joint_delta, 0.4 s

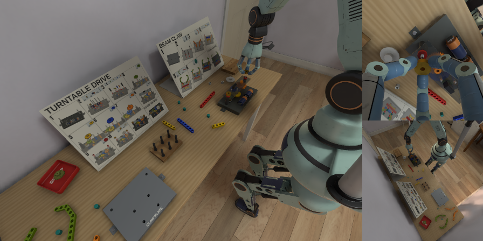R joints 30 17 119 10 35 -145, 334 -207 840, 0 0 -100, -30 96 0, 20, tips 0 -18 146, 16 9 147, -16 9 146. Torso joints 193. Base. Camera 108 572 1355, 44 -48 -76, -79 -62 -6

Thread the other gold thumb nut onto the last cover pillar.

R502516508503473495485t500511496i486491493m513493494 B500500500
